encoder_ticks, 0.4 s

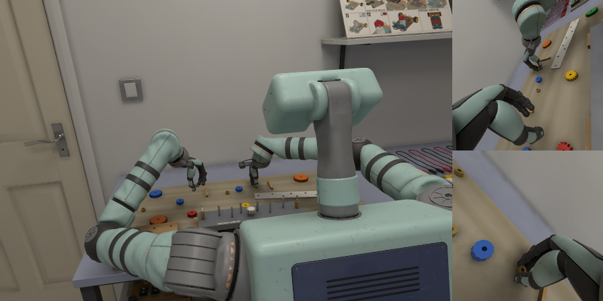R joints 109 27 -83 61 -138 78 -136, 708 9 851, 0 0 -100, 100 -1 0, 8, tips 12 27 105, 20 48 106, 5 49 106. L joints 63 59 -13 106 108 -105 41, 578 225 938, 1 -4 -100, -79 61 -4, 28, tips 13 -19 105, 20 -61 106, 5 -59 105. Torso joints 124. Base. Camera -299 228 1382, 93 -11 -36, -14 -99 -6
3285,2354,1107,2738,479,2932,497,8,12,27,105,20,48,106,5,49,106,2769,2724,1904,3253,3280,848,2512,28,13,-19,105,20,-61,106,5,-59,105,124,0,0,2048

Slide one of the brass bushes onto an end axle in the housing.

3297,2376,1123,2777,467,2969,491,0,13,39,101,19,43,104,5,44,103,2792,2656,1910,3132,3354,832,2275,21,13,-24,103,20,-55,105,5,-55,105,124,0,0,2048
